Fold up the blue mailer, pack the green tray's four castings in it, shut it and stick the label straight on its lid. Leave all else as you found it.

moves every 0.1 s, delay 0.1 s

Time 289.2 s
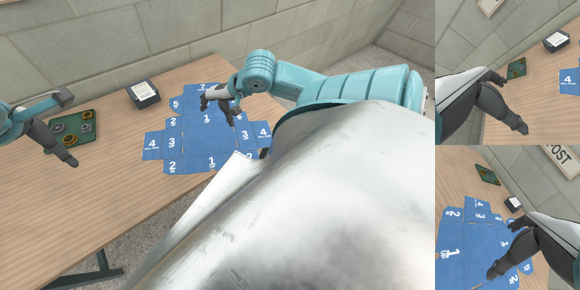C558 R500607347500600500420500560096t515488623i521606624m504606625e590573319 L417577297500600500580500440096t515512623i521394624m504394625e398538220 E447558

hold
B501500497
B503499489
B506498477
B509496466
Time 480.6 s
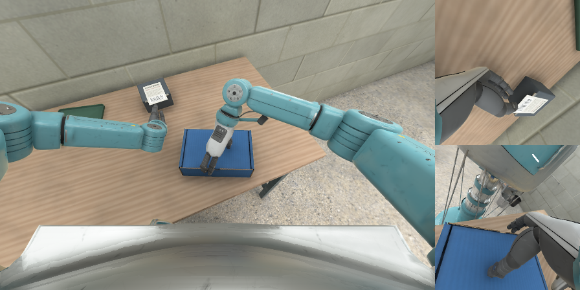C560 R502627310500600501441501419096t515491623i521603625m504603625e574574297 L442630362481500598500400499020t515471624i521436625m504436625e403563292 E500560

R500507500 L498500515
R500509500 L498500517499500500500
R500510500 L498500515
R500510500 L498500514
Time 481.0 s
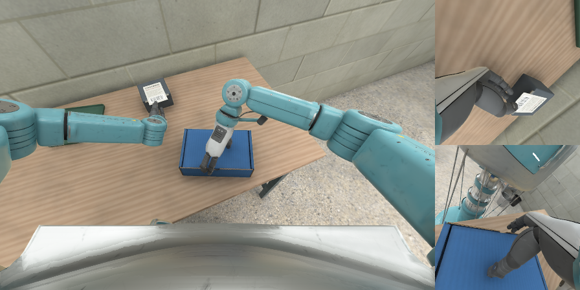C560 R502628311501600502441502419096t516491623i521603625m505603625e573574297 L441630369481500598500400500020t515471624i521436625m504436625e405562294 E500560

R501510500 L498501513
Rm499497501 L498501513
Rt500506501 L498500512
L499500508
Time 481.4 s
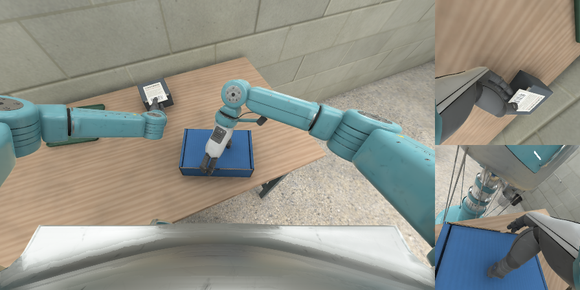C560 R502628311501600503441503419096t516491623i521603625m505603625e573574297 L440630373481500598500400500020t515471624i521436625m504436625e406562294 E500560

hold
Rt499506501
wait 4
Rm499496500 L500502501
Rt499506501
hold
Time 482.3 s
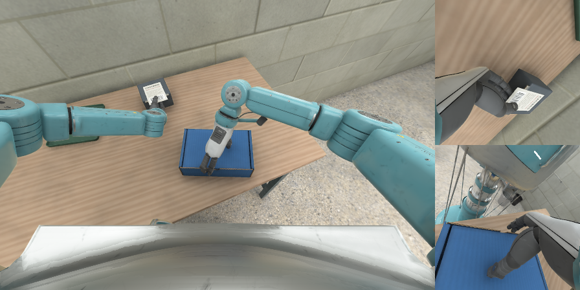C560 R502628311502600503441503419096t516491623i521603625m504603625e573574297 L440630374481500598500400500020t515471624i521436625m504436625e407562295 E500560

hold
hold
Rt499506501m498497501
hold
Rt498506501
Rm499496501
hold
hold
Rm500496500
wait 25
Rm500497501
hold
hold
hold
hold
hold
hold
hold
hold
hold
R501498500 Lt500498500i500502500m500502500
R502487501497501502500 Lt500496500i500505500m500505500
R506478502497505502500m499497500 L500500501t500496500m500505500
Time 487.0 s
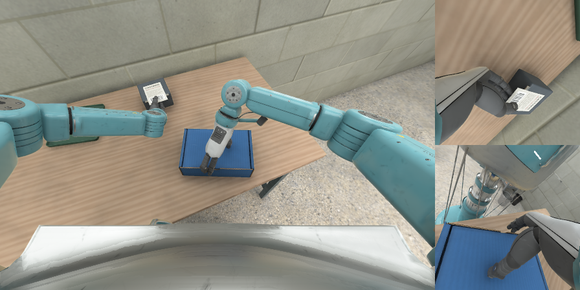C560 R502627310502600503441503419096t514492623i521603625m504603626e574574297 L440630374481500598500400500019t515470624i521436625m504436625e407562295 E500560

R512476502498509501500t501498501m499500499 Lt500496500i500505500m500505500
R519481504499513501500t501497501m500502499e529492497 Lt500496500i500505500m500505500
R524487506499517501500 Lt500496500i500505500m500505500e501498502
R525490506500518500500t501498500m501502500 Lt500496500i500505500m500506500
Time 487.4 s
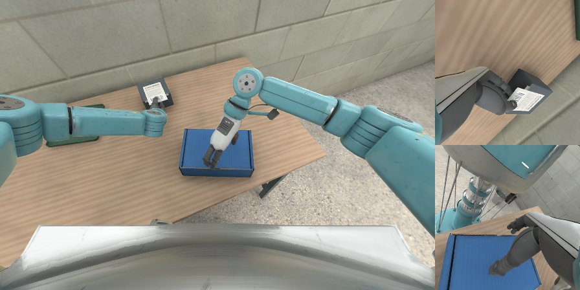C560 R508618312500600501429501429094t514493624i521603625m504601625e586570296 L440629374481500598500400500006t516465624i521443625m504443626e407561295 E500560

R523491505500517500500 Lt500496500i500505500m500505500
R518493504500513500500 Lt500496500i500504500
R513496503499509500500 Lt499496500
R506498501500505500500 Lt501490497i499507497m500504498
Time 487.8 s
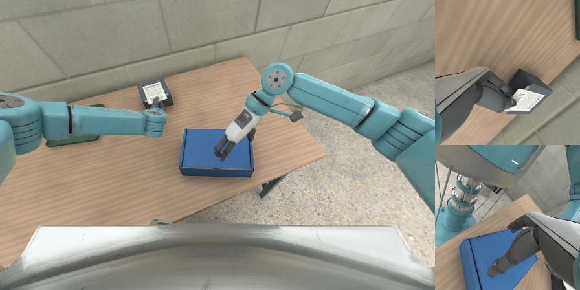C560 R516614314500600500416500445096t515491624i521603625m504603625e594569292 L440629374481500598500400500000t516462625i521448626m504448626e407561295 E500560

R502500500 Lt502478490i498514493m501508495
R500500500500500500500 Lt504470484i498520489m501511493
hold
Li499521490m500511495
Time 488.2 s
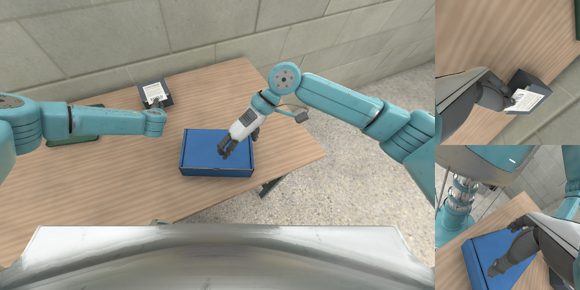C560 R518614314500600500414500449096t515491624i521603625m504603625e596569291 L440630374481500598500400500000t515459624i520449625m505449625e407561295 E500560

Li499520490
Lm500511494
hold
R500501500
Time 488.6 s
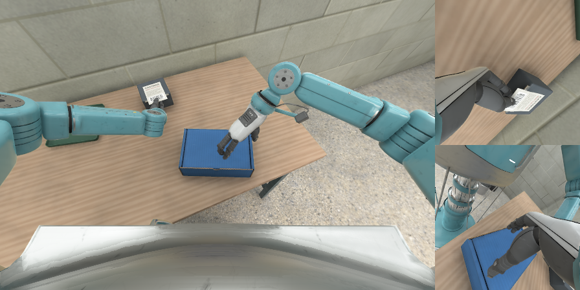C560 R518614314500600500414500449096t515491624i521603625m504603625e596569291 L440629374481500598500400500000t515459623i521450625m504449625e407561295 E500560

R499501500
hold
hold
hold
R502500504500504500500t500506500i500493500m500494500 L502494497
